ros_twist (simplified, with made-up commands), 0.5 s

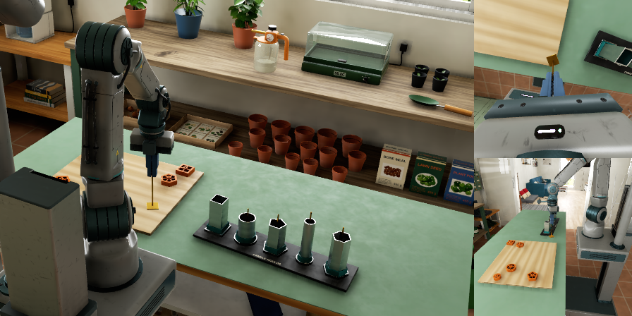R 366 58 188, 0 0 -100, 32 -95 0, 3. Base. Camera -868 -679 1047, 81 32 -49, 40 -91 6

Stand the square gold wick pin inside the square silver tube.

twist: {linear: {x: 0.064, y: -0.174, z: 0.105}, angular: {x: 0.00, y: 0.00, z: -0.61}}
gripper: {position: 0.000}
cmd_vel: {linear: {x: 0.000, y: 0.000}, angular: {z: 0.000}}
